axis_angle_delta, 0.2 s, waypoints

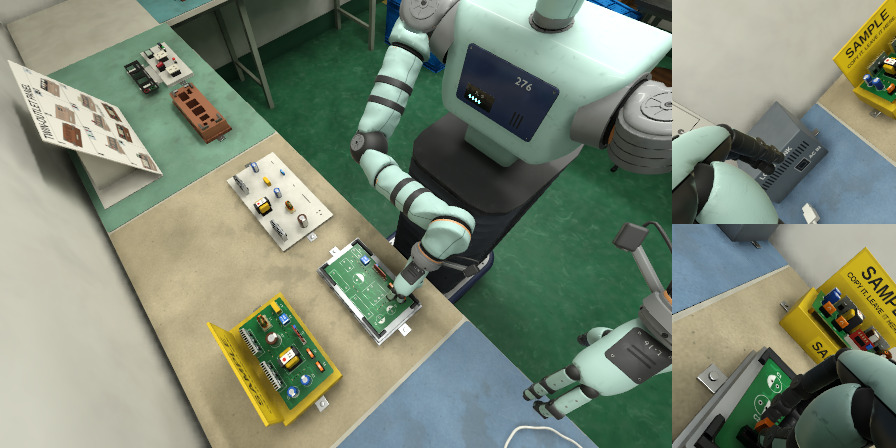R 437 129 58, 5 0 -100, 100 -3 5, 1, tips 13 33 104, 19 45 105, 3 47 105. L 442 347 346, 0 0 -100, -100 0 0, 81, tips 13 10 103, 18 -89 104, 3 -90 105. Base. Camera 645 225 767, -26 -41 -87, -78 62 -7

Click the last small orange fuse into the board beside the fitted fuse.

right position: 0.0 0.0 -0.4; rotation: -0.14 -0.52 -0.84 3.0; gripper: 0.0; thumb: 0.1 1.1 -0.4; index: -0.2 -0.8 -0.3; middle: 0.0 -0.4 -0.2
left position: 0.0 0.0 0.0
base: 0.0 0.0 0.0
